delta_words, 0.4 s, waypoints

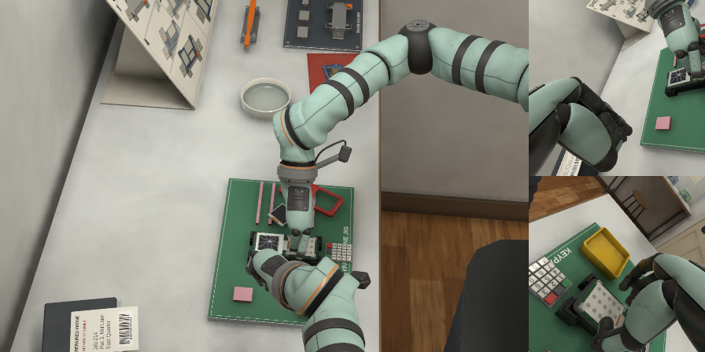R 75 1140 859, 1 100 0, -8 0 -100, 24, tips 14 14 90, 13 64 91, 5 37 62. L 16 1040 705, -12 98 17, 60 21 -77, 0, tips 18 -36 68, 15 -37 103, 5 -37 63. Base. Camera 1185, 1 75 66, 100 -1 0

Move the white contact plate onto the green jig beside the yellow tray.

R down 11 near 1 tipleft 1 close 1t500500500i500500500m500500499 L right 0t500499500i500499500m500500500
